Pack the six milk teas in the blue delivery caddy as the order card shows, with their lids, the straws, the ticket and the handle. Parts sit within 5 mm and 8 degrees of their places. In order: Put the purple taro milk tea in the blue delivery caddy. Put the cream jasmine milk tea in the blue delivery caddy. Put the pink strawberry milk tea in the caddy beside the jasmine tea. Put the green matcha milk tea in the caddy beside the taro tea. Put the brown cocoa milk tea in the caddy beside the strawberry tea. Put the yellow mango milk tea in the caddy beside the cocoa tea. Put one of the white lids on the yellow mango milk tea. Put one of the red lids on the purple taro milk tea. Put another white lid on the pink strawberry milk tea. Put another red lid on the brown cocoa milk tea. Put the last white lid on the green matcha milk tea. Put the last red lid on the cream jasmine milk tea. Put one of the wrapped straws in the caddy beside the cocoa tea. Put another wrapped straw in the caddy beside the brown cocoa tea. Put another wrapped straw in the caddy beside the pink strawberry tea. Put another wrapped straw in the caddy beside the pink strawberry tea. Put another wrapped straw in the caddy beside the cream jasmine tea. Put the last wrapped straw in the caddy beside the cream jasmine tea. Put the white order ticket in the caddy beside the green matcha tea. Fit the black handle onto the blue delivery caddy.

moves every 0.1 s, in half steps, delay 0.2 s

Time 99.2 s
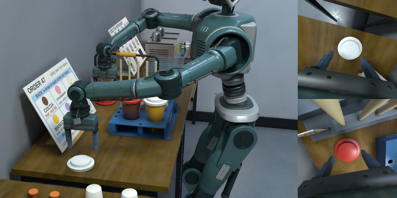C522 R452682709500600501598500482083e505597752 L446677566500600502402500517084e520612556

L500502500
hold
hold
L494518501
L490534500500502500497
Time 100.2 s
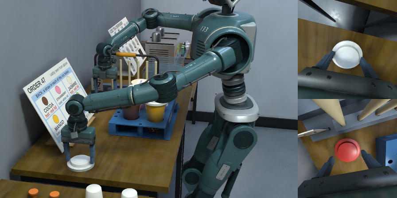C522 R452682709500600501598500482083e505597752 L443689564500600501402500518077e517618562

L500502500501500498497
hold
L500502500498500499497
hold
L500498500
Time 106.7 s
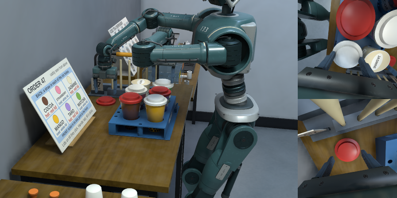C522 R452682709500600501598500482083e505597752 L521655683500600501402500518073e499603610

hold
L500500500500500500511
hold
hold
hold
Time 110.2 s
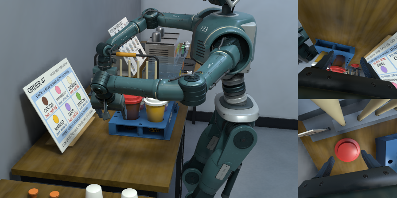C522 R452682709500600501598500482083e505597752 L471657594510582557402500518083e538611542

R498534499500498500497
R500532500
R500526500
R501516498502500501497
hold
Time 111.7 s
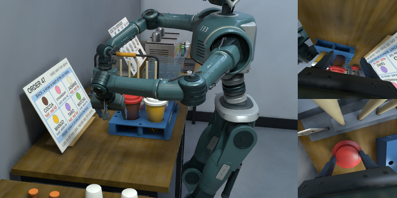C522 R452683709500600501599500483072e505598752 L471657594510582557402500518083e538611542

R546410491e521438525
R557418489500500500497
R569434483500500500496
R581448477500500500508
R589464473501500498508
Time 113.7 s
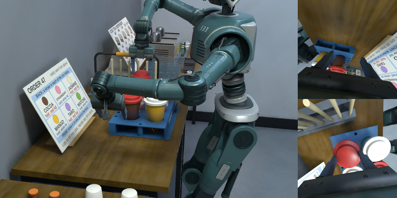C522 R496650691501600500599499483067e515573760 L471657594510582557402500518083e538611542

R499522494500500500509
R500520500498500499509
R500520500500500500509
R500522500500500500509
R502526501500500500509
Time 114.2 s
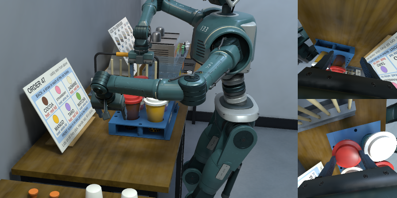C522 R495656687501600499599499483072e511576757 L471657594510582557402500518083e538611542

R500530500
R500534500500498497509
R500534500
R503530500500500500500
R503512500
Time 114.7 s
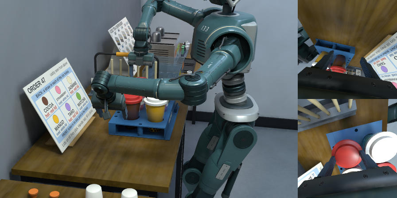C522 R495658687501600500599499483074e511577756 L471657594510582557402499518083e538611542

R502492501
R502488501
R501488498500500500509
R501494498500500500497
R500498500500500500496
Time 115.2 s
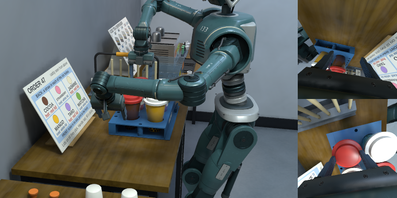C522 R496657688501600500599499483073e511576757 L471658594510582557402500518083e538611542

hold
hold
hold
hold
R500500500500500500512
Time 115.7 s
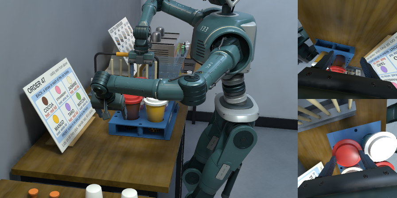C522 R496656687501600500599499483071e511576757 L471657594510582557402500518083e538611542

hold
hold
hold
R499490502e504488501
R498472503
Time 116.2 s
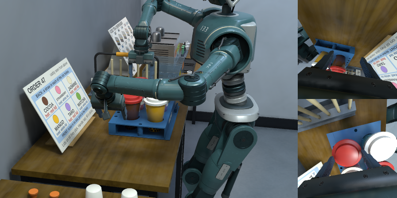C522 R496656687501600500599499483083e511576757 L471657594510582557402500518083e538611542

R483458520500500500497
R459460547
R441466568501500498497
R435470577
R432472577500500500497
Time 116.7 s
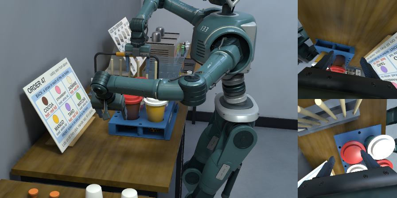C522 R490648694501600499599499483077e515573761 L471657594510582557402500518083e538611542

R432474577
R432474577502500501497
R431474579e511498513
R432474577501500498497
R434476575
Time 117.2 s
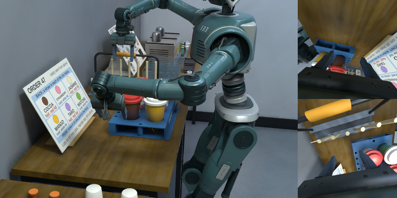C522 R472641715501600500599499483071e521575770 L471657594510582557402500518083e538611542

R448492561500500500497
R469516537
R486526517502500501497
R495516504
R500504500502500501497
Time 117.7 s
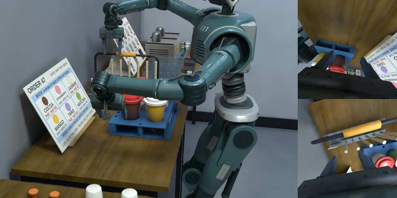C522 R459639730502600499599498483062e521577771 L471657594510582557402500518083e538611542

hold
R500500500500500500497
hold
R500500500500500500497
hold
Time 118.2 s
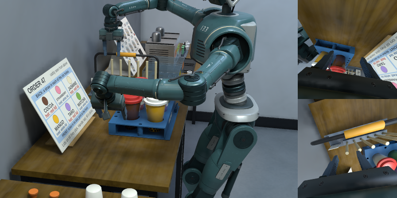C522 R458640730501600500599499483056e520578771 L471657594510582557402500518083e538611542

R500500500500500500497
hold
R500500500500500500497
hold
R500500500500500500497
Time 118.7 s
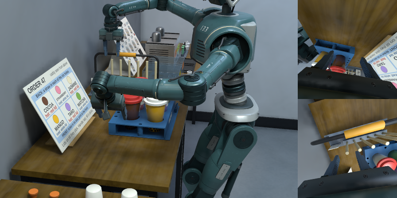C522 R458640730501600500599499483050e520578771 L471657594510582557402500518083e538611542

hold
R500500500500500500497
hold
R501502498500500500497
hold
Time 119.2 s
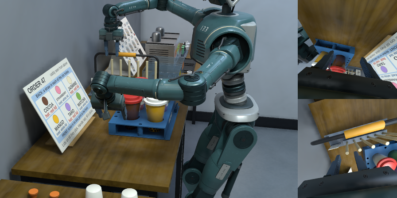C522 R458640730501600500599499483041e520578771 L471657594510582557402500518083e538611542

R500500500500500500497
hold
R500500500500500500497
R500500500
R500500500500500500497
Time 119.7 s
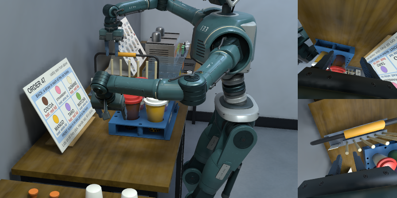C522 R458641730501600500599499483035e520578771 L471657594510582557402500518083e538611542

hold
R500504500
R500516500
R499528502
R499538502
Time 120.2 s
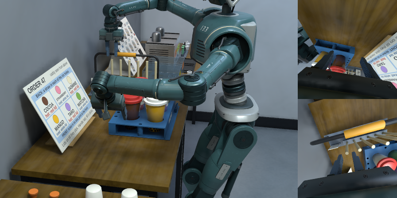C522 R458641730501600500599499483029e520578771 L471657594510582557402500518083e538611542

R499542502500502500497
R499538502
R499530502499500502497
hold
R500504500500500500497
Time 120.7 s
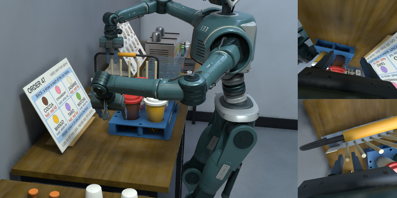C522 R458650731501600500598499482026e519582771 L471657594510582557402500518083e538611542

hold
R498500499500500500497
R500500500
R500500500500500500497
hold
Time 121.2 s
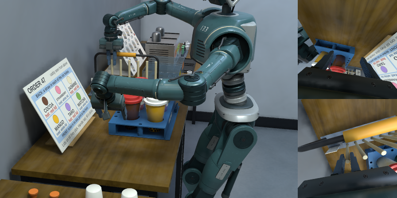C522 R458652731501600500598499483017e519583771 L471657594510582557402500518083e538611542

R500500500500500500497
hold
R500500500500500500497
hold
hold
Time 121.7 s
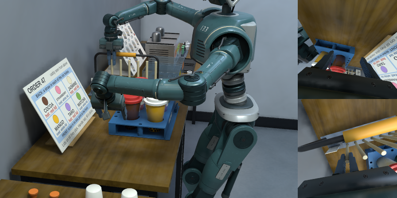C522 R458652731501600500598499483011e519583771 L471657594510582557402500518083e538611542

R500498500
R500484500
R500464500e506480499
R501444496e506468495
R501434491e505470494
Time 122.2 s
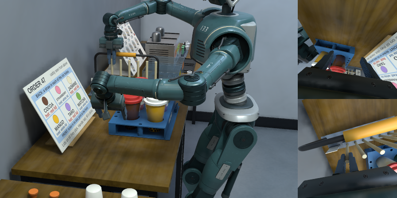C522 R458651731501600500598499483011e519582771 L471657594510582557402500518083e538611542

R505446462
R510470421
R513490393
R513498389
R514500387e468486435
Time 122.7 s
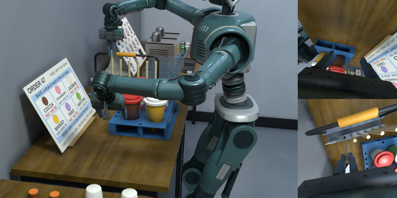C522 R459638719501600500598499483011e518575767 L471657594510582557402500518083e538611542

R514498387
R513498389
R514498392
R514498392
R515500390
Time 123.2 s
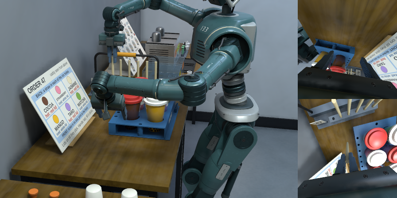C522 R463637689501600500598499482011e509573749 L471657594510582557402500518083e538611542

R515500390
R515498390e490498407
R513498389
R513498393
R512500408
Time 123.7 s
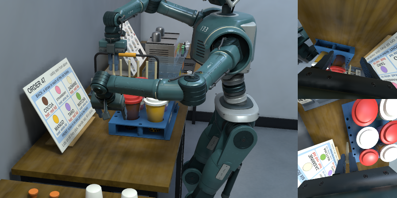C522 R467637660501600501598499482011e504573726 L471657594510582557402500518083e538611542

R510500431
R506500460
hold
hold
hold
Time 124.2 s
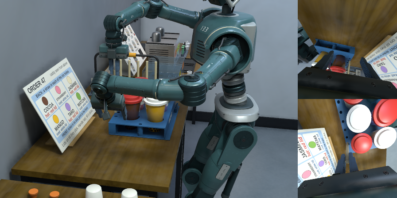C522 R469636641501600500598499482011e505575707 L471657594510582557402500518083e538611542

hold
R501502488
R504504478
R503508482
R499510494
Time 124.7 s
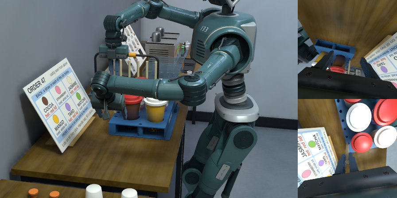C522 R469637640501600500598499482011e505575706 L471657594510582557402500518083e538611542

R500514500
R500516500
R500518500
R500516500
R500518500
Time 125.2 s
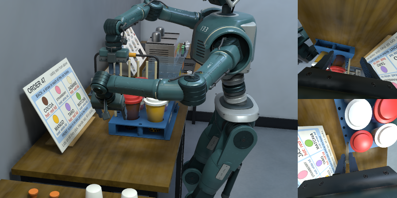C522 R469640638501600500598499483011e505577704 L471657594510582557402500518083e538611542

hold
hold
R499536502
R500556503
R500566503498500499508
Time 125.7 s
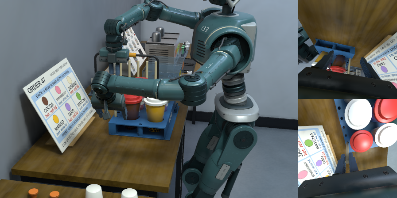C522 R469640638500600500598500482011e505578704 L471657594510582557402499518083e538611542

R500568503498500499514
R500552503
hold
hold
R502494501
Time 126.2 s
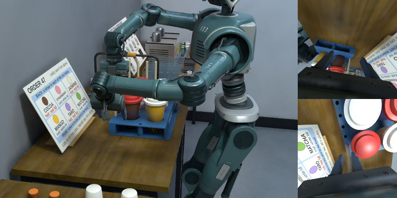C522 R469652638501600499598499482026e503583705 L471658594510582557402500518083e538611542

R500478500
R499458504500500500504
R500442524
R498442550
R496462581e500462576
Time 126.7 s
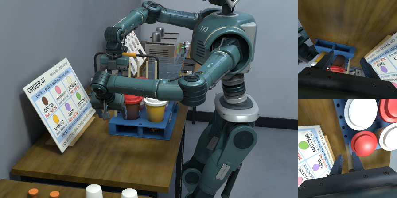C522 R470646639500600499598500482030e504581706 L471657594510582557402500518083e538611542

R496486601
R498498609
R497498611
R496498608503498500500
R495498610
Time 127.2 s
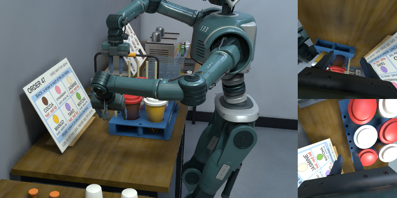C522 R469639660500600499598499482030e504573727 L471657594510582557402500518083e538611542

R497498611e527494589
R498498609e533496585
R498498609e535502582
R497498611e539506580
R497498611e541508574
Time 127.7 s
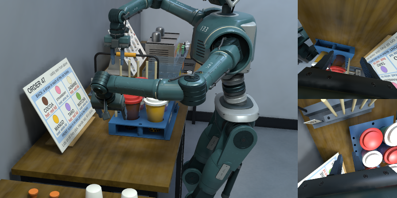C522 R468639693500600499599499483030e510572751 L471657594510582557402500518083e538611542

R498498609e543510568
R496498608e544510561
R496502601
R499520570
R500532537
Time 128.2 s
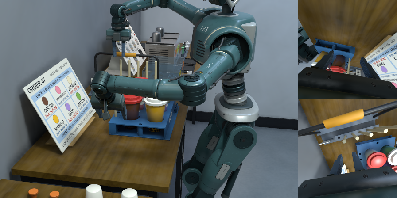C522 R468638722501600499599499483030e522574771 L471657594510582557402500518083e538611542

R501526513
hold
R498500499
R498500499
hold
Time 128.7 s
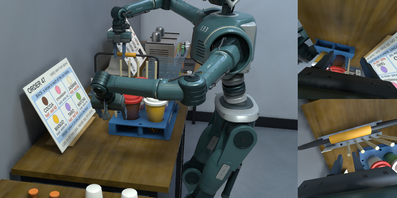C522 R468643729501600499599499483030e526577776 L471657594510582557402500518083e538611542

hold
R506516499
R510532497502502501497
R506544499
R503542500500500500497
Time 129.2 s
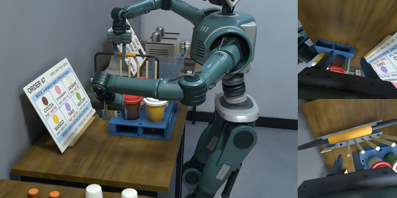C522 R468645729501600500599499483030e525578776 L471657594510582557402500518083e538611542

R500526500
R500510500500500500497
hold
R500500500500500500497
hold
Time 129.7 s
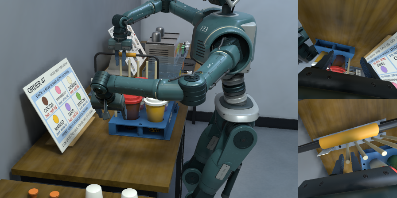C522 R469652729500600500598500483021e525581777 L471657594510582557402500518083e538611542

R500498500500500500497
hold
R500500500500500500497
hold
R500500500500500500497
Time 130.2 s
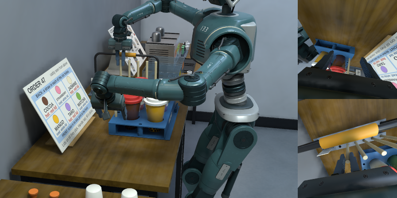C522 R469652729500600500598500483015e525581777 L471657594510582557402500518083e538611542

hold
R500496500
R500480500500500500496
R500458500500500500508
R500440497
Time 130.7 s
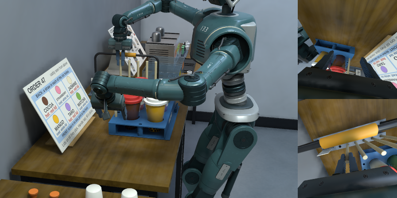C522 R469652729501600500598500483011e525581777 L471657594510582557402500518083e538611542

R501436486e503472492
R502452450e485468472
R501476412500500500500e466474451
R502492391e456482439
R502496388e455486433
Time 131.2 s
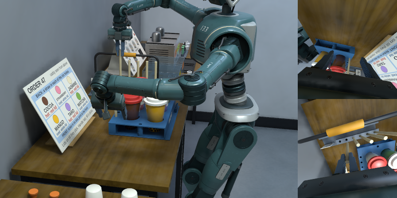C522 R469638722500600500598500483011e524575774 L471657594510582557402500518083e538611542

R502498388e456488427
R502500391e460492425
R503500389e464492420
R502498391
R502498391
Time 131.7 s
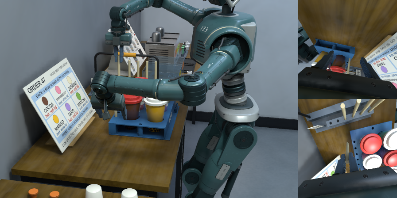C522 R469637692501600500598500482011e513571755 L471657594510582557402500518083e538611542

R502498391
R502498391
R503498394
R503498414
R502500442
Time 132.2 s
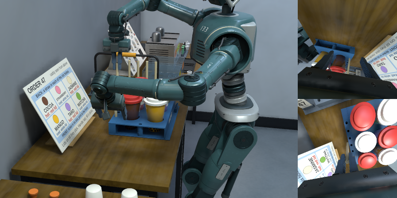C522 R470637666501600501598500482011e505571731 L471657594510582557402500518083e538611542

R500500473
R500500490
hold
hold
hold
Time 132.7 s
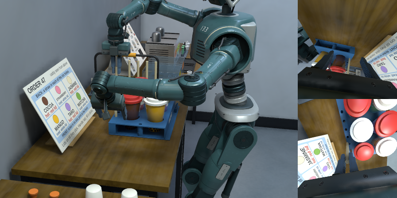C522 R470637652500600500598500482011e504573719 L471657594510582557402500518083e538611542

R505502489
R512504479
R510508483
R503512492
R500516500498500499500
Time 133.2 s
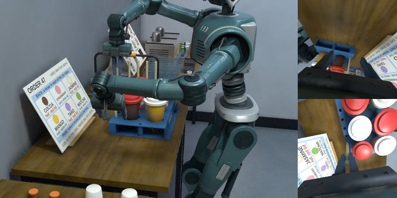C522 R472637649500600500598500482011e504573717 L471657594510582557402500518083e538611542

R500516500
R500516500
R500516500
R500512500
hold
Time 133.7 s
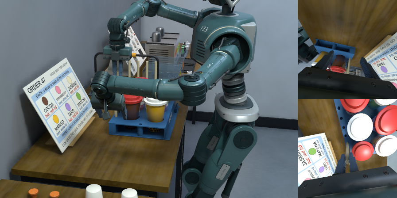C522 R472641649501600500598499482011e504575716 L471657594510582557402500518083e538611542

hold
hold
R500520500e500502497
R499538502
R500548500
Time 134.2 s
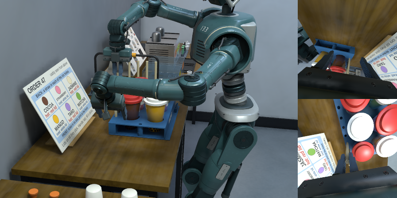C522 R472643649500600500598500482011e503576716 L471657594510582557402500518083e538611542

R500544500500500500515
R500528500
hold
hold
R500496500
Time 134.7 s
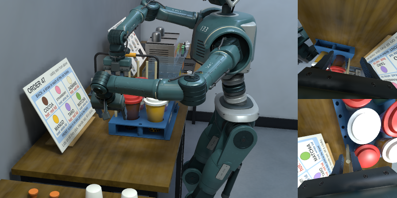C522 R472652649501600500598499483026e502580716 L471657594510582557402500518083e538611542

R500478500
R499458504500500500504
R501442523
R505440548
R507460579
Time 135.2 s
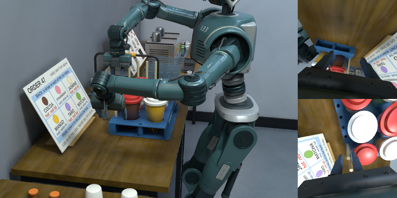C522 R472646650501600500598499483030e503578716 L471657594510582557402500518083e538611542

R509480600
R509492607500500500500e520482598
R511494609
R511496609
R509496607
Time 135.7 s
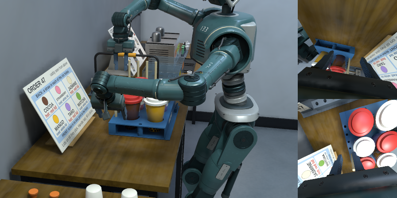C522 R474639674500600499598500482030e506570737 L471657594510582557402500518083e538611542

R508494612
R511494611e549500587
R511494609
R511494609502500501500
R510496606
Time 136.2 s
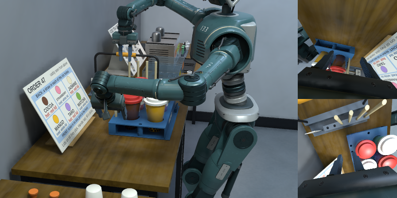C522 R477637703500600499598499483030e517570762 L471657594510582557402500518083e538611542

R509498600
R506516571
R503532537
R501526513
hold
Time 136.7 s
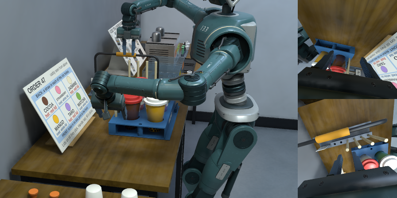C522 R479639726500600499598500483030e531575780 L471657594510582557402500518083e538611542

hold
hold
R498512499e498496496
R500526500
R502538501
